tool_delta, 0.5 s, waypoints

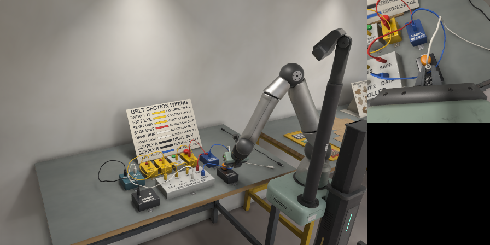R 255 798 1342, -15 79 59, 97 0 24, 13. Base. Camera 882, 1 39 92, 100 -3 0

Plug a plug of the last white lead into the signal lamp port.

R488500515500500500487 B500500500
